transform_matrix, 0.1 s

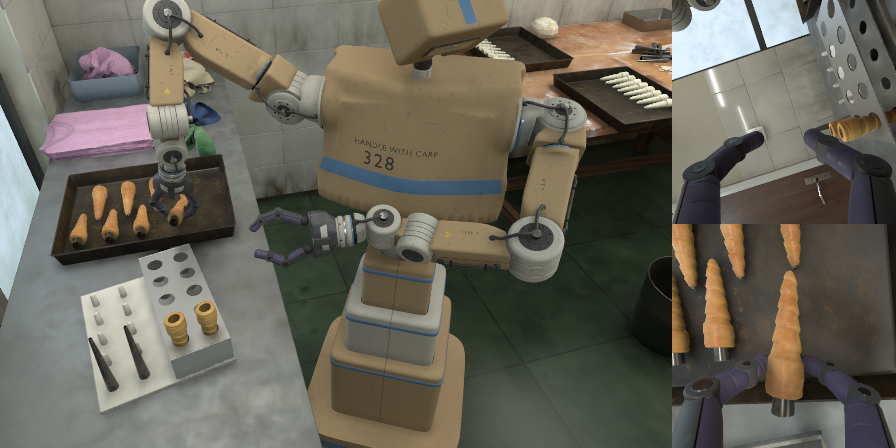R 146 -564 73, -16 -24 -96, -34 92 -17, 27, tips 0 -21 146, 0 23 146. L 356 -246 229, 31 -95 -8, 23 16 -96, 37, tips 0 27 146, 0 -27 146. Base. Camera 1025 70 863, -75 -19 -63, -24 97 0
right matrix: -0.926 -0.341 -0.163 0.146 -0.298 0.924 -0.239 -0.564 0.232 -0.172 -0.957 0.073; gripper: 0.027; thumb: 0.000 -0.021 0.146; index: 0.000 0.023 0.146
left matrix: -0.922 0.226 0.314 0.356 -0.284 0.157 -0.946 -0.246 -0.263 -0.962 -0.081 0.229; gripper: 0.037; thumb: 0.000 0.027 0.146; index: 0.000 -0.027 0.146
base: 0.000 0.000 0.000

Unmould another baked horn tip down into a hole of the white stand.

right matrix: -0.973 -0.183 -0.142 0.175 -0.166 0.978 -0.123 -0.531 0.162 -0.096 -0.982 0.093; gripper: 0.011; thumb: 0.000 -0.015 0.144; index: 0.000 0.015 0.144
left matrix: -0.922 0.226 0.314 0.355 -0.283 0.158 -0.946 -0.246 -0.263 -0.961 -0.082 0.229; gripper: 0.038
